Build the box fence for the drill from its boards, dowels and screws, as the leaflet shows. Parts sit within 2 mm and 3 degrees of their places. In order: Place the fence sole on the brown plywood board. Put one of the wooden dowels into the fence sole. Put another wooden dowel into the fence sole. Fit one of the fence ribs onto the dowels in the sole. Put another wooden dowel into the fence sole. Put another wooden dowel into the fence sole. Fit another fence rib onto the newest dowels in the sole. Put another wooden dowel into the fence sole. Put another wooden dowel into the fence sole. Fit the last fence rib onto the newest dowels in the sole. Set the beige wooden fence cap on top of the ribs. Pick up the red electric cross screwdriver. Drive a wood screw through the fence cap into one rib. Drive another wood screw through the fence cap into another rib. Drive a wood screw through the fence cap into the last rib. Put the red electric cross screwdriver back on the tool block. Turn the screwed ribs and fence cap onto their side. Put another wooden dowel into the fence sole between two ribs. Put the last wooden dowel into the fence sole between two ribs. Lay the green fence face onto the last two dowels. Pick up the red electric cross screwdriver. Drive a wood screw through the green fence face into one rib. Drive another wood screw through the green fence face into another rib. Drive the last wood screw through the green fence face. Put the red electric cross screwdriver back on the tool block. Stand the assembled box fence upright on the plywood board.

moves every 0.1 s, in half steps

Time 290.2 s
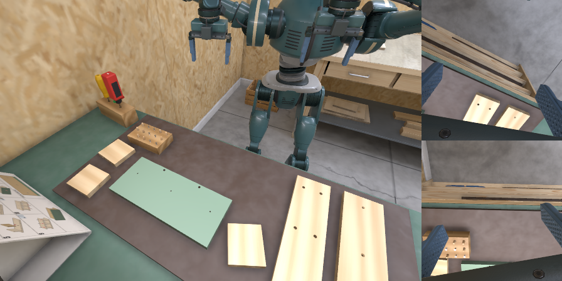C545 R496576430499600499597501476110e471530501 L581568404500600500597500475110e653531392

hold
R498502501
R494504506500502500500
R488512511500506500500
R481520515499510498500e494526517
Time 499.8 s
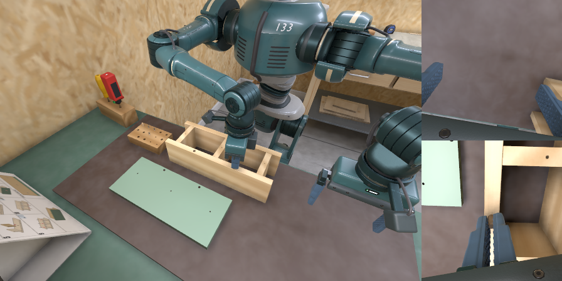C545 R513614342500600499526501597006e463555399 L562602300500600500413500549110e632547329

R500530500
R499528502
hold
hold
L498500499
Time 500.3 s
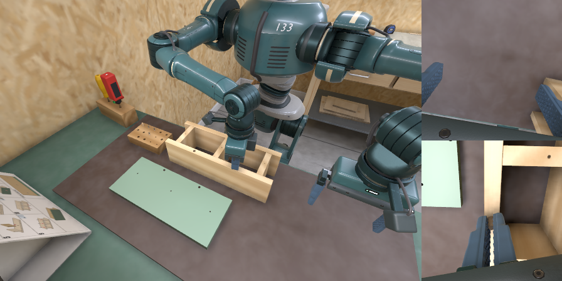C545 R513615342500600499526501597006e463555399 L562602300500600500413500549110e632547329

R499520502502500501510
R499514502
R500502500
R500492497
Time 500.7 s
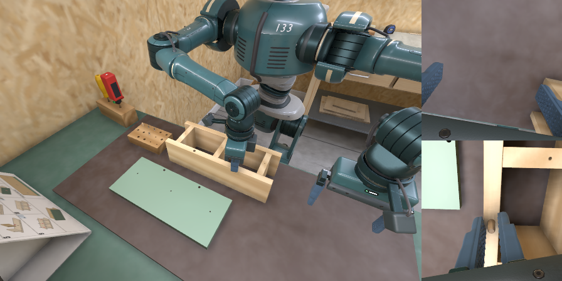C545 R512616343500600500526500597016e463556399 L562602300500600500413500549110e632547329

hold
R500494500
R500492500
R500480500
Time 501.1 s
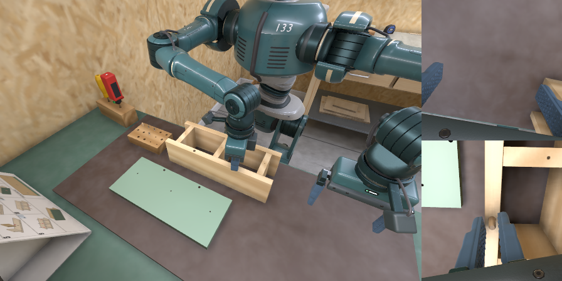C545 R512614342500600500526500597016e463555399 L562602300500600500413500549110e632547329

R500468500500498500500
R500474500
hold
hold
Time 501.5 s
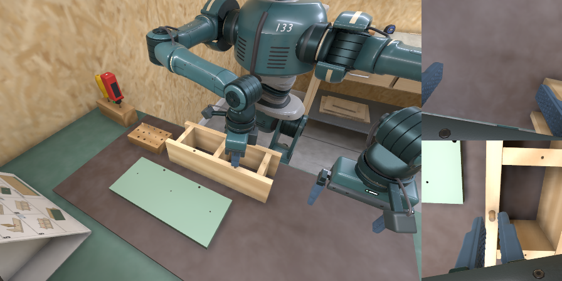C545 R512610343500600500525500597016e463552399 L562602300500600500413500549110e632547329

R500500500500500500484
hold
hold
hold
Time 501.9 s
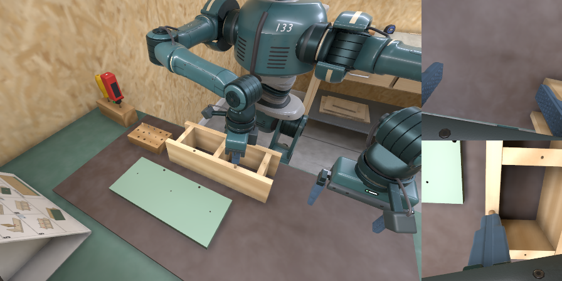C545 R512610343500600500525500597000e463552399 L562602300500600500413500549110e632547329

hold
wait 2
R500506500
R500514500
R500522500
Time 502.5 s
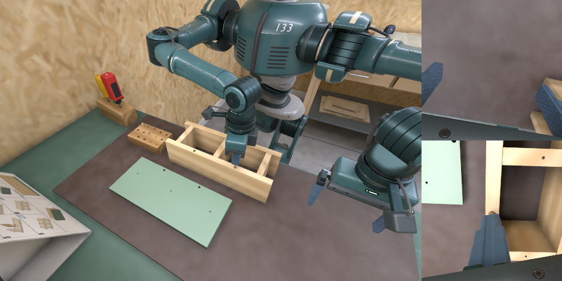C545 R512611343500600500525500597000e463553399 L562602300500600500413500549110e632547329

R500526500
R502534501501498498500
R500546503
R503548502
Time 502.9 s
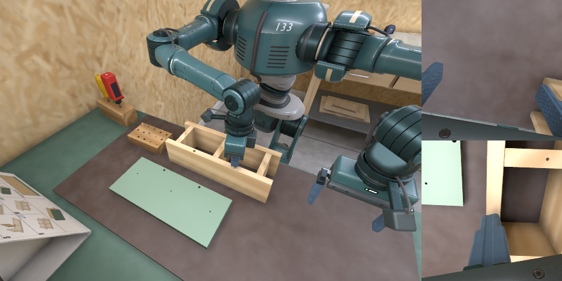C545 R512613342500600499524501597000e463554399 L562602300500600500413500549110e632547329

R503546502
R503546502
R503544502503498500500
hold
hold
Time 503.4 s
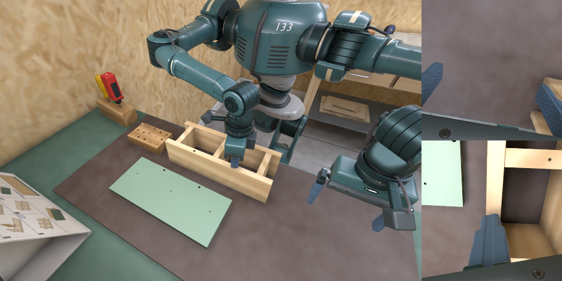C545 R512614342500600498524502597000e463555399 L562602300500600500413500549110e632547329

R503532502
R503522502
R502500504
R497478508503500500520
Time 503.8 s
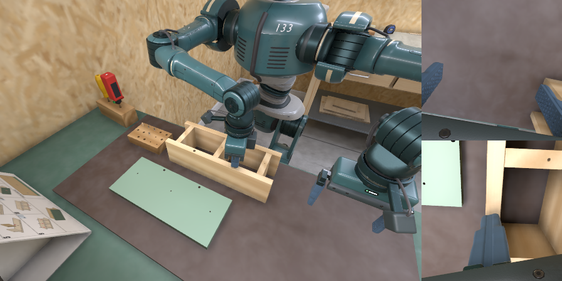C545 R512613343500600500524500597000e463554399 L562602300500600500413500549110e632548329

R472470524500502500500
R442476544500506500500
R419494562500508500500
R410504570500508500500
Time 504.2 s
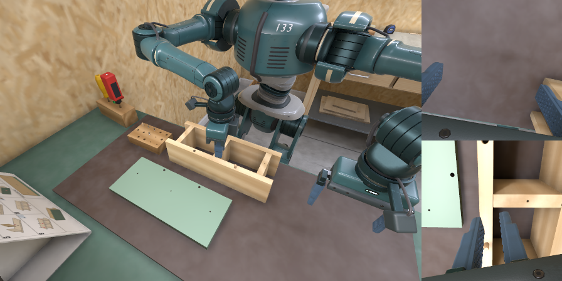C545 R502609351500600499527501596020e452552407 L562602300500600500413500549110e632547329

R407510575501508498500
R404510575503508500500
R404510575502508501500
R405510577502508501500e442494601
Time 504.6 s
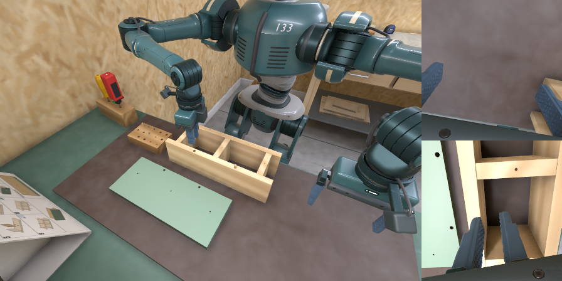C545 R479611369500600499534501594020e436552426 L562602300500600500413500549110e632547329

R405510577503508500500
R404508575502508501500
R405510574502508501500
R405510574500508500500
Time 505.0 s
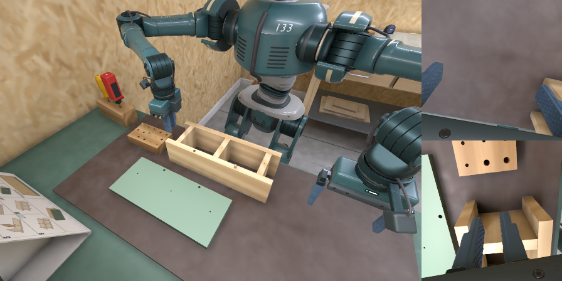C545 R458613385500600499539501592020e427552449 L562602300500600500413500549110e632547329

R405510574500510500500
R405508574502510501500
R405508574502508501500
R408512573502508501500
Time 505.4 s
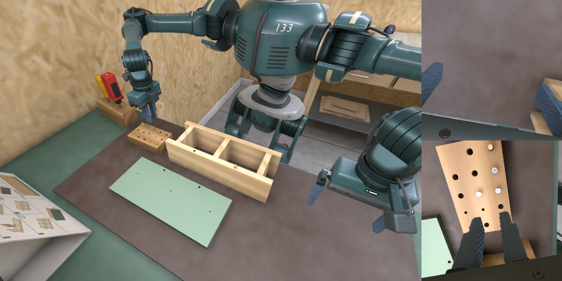C545 R438615401500600499545501589020e425554472 L562602300500600500413500549110e632547329

R414520568500508500500e513504580
R427530558500506500500e511502558
R454538535502504501500
R480540517
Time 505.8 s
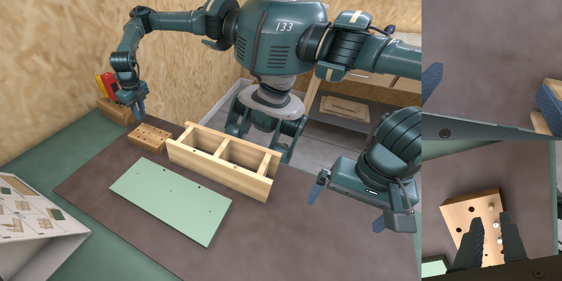C545 R426621411500600500549500587020e427555485 L562602300500600500413500549110e632547329

R494526505
hold
hold
hold
hold
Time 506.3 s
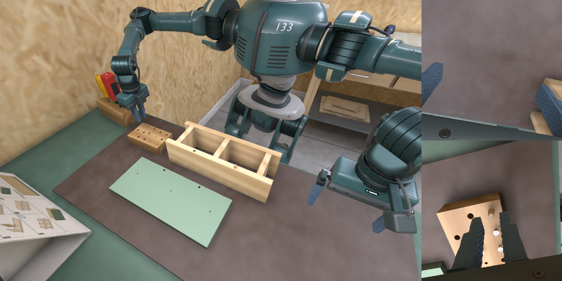C545 R425624411499600500549500587020e427556485 L562602300500600500413500549110e632547329

R501504498
R501508498498500499500
R500520500
R500528500
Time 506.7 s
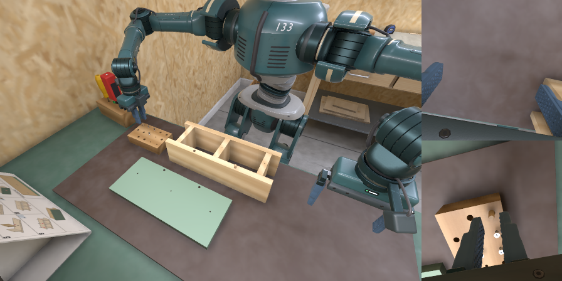C545 R425627411500600499549501587020e427557485 L562602300500600500413500549110e632547329

R500530500
R501524498
R500514500
R500506500
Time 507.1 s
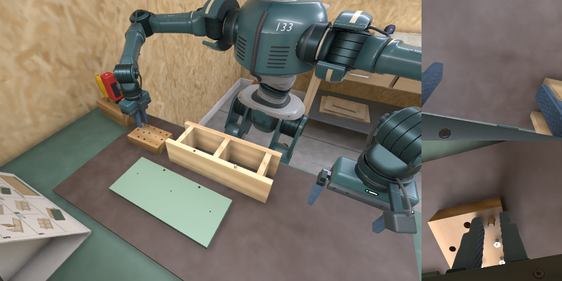C545 R425631411500600500549500587020e427558484 L562602300500600500413500549110e632547329

hold
R500500500500500500480
hold
hold
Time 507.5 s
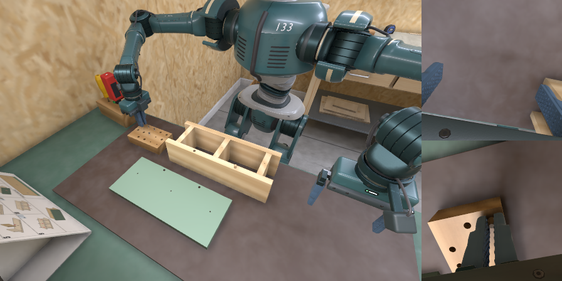C545 R425631411500600500549500587008e427558484 L562602300500600500413500549110e632547329

hold
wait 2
R500494500
R500484500
R500472500
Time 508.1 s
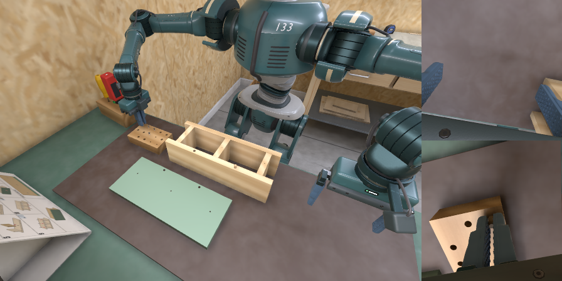C545 R425630411500600499549501587006e427558484 L562602300500600500413500549110e632547329

R500460500
R502444497
R506432492
R525434476501498498500
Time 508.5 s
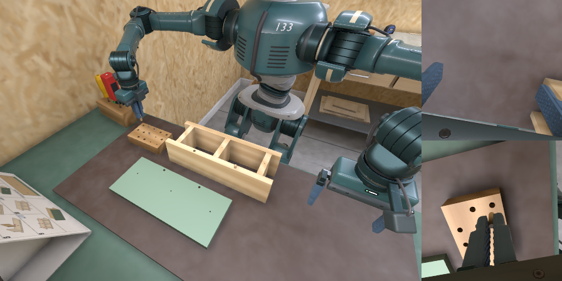C545 R426618410500600499549501587006e427555485 L562602300500600500413500549110e632547329

R548442456501496498500
R569464434500494500500e488482429
R586484422500494500500e490480410
R592492417500494500500e495486396
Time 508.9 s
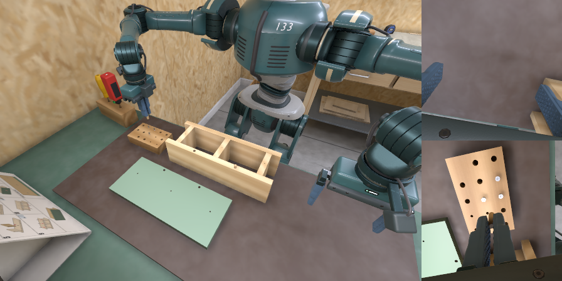C545 R439610398500600500546500589006e425552471 L562602300500600500413500549110e632547329

R595494413500494500500
R592494414500494500500
R593494415498492499500
R595494413498492499500
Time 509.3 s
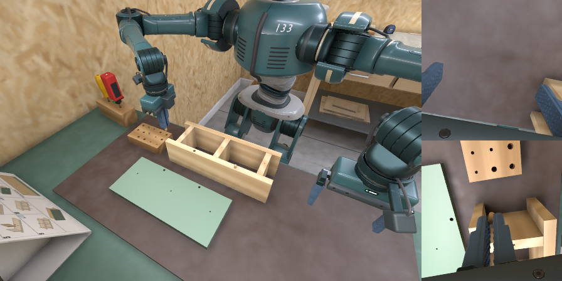C545 R459608379500600500541500591006e427550447 L562602300500600500413500549110e632548329

R592496417498494499500
R585494423500494500500
R572494434500494500500
R550496453
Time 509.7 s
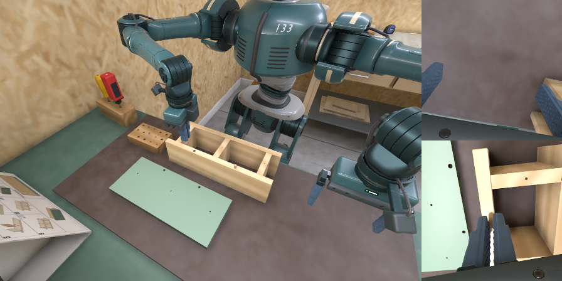C545 R477607363500600501537499593006e437550425 L562602300500600500413500549110e632548329

R530498473497498500500
R514500488
R504500495
hold
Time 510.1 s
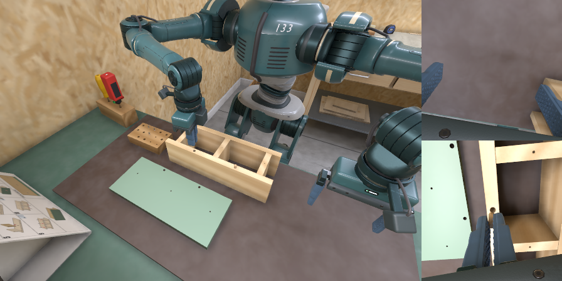C545 R481607359500600500536500593006e439550421 L562602300500600500413500549110e632548329

hold
R500502500
hold
R502506501
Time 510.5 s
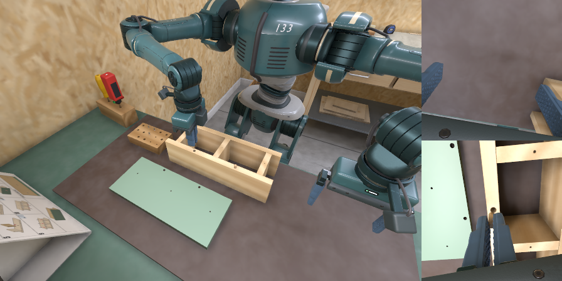C545 R481607359500600500536500593006e439550421 L562602300500600500413500549110e632548329

R502510501
R502512501
R502512501
R502512501
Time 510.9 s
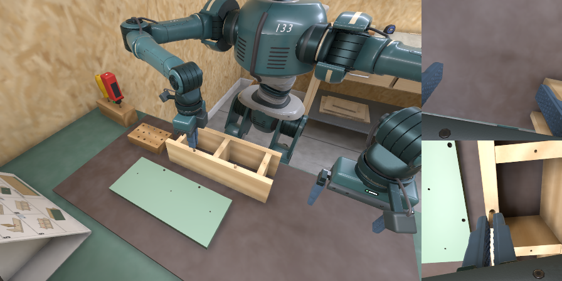C545 R482610359500600500536500593006e439551421 L562602300500600500413500549110e632548329

R500514500
R500516500
R500518500498502499500
R500522500
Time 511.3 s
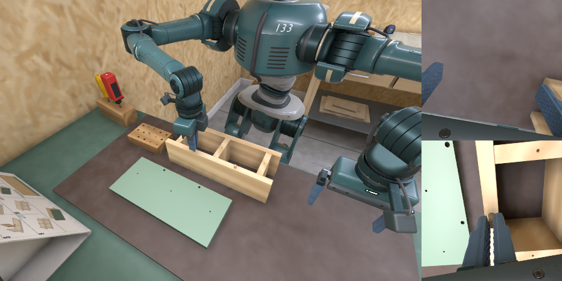C545 R482613359500600499537501593006e439553421 L562602300500600500413500549110e632548329

R500528500500502500500e501504498
R500530500e500504500
R500530500e498514499
Re498518499
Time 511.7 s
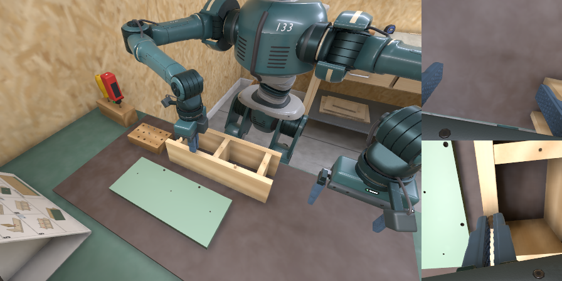C545 R482614359500600499537501593006e439553421 L562602300500600500413500549110e632547329

hold
R499524502
hold
R499522502501500498510
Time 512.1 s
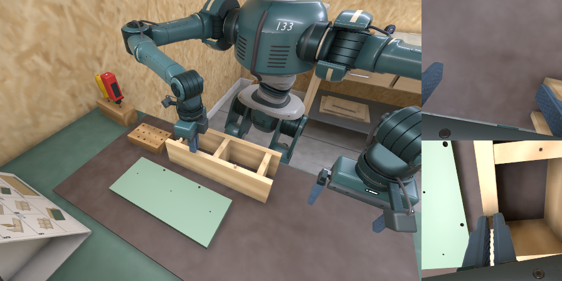C545 R482615359500600499537501593006e439554421 L562602300500600500413500549110e632547329

R499514502
R499504502
R500492500
R500488500
